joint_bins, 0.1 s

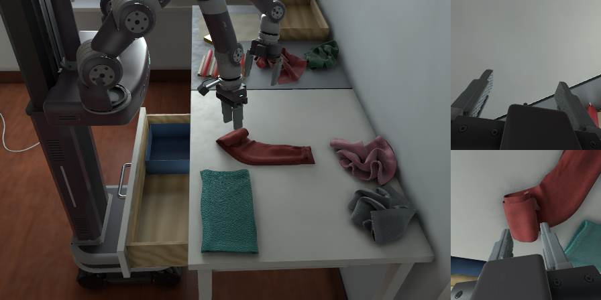R joints -16 40 -1 122 -29 19 11, 412 -125 216, 7 -14 -99, 52 -84 16, 43. L joints -5 47 15 71 20 56 -132, 521 89 236, -15 -27 -95, -83 56 -3, 94. Torso joints 679. Base. Camera 320 -1126 1015, 5 74 -67, 100 -5 2

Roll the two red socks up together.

119 126 136 125 97 132 167 117 128 128 128 128 128 128 128 254 128 128 128 128
